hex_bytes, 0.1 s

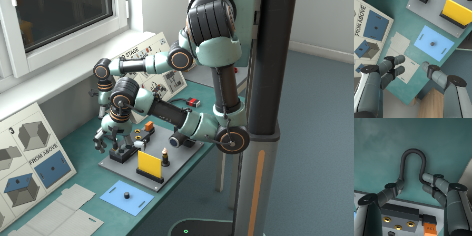R -289 962 1444, 1 99 -10, 35 9 93, 35, tips 0 -26 145, 12 26 147, -12 25 146. L -206 780 1016, -27 94 19, 95 29 -7, 30, tips 0 24 145, 12 -22 147, -12 -23 147. Base. Camera 1744, 0 55 84, 100 0 0

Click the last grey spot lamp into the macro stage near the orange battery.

82F84A8107AA7FD8D8B8E800800800800800800800800800800800800800800800C35800800800800800800800800800800800800
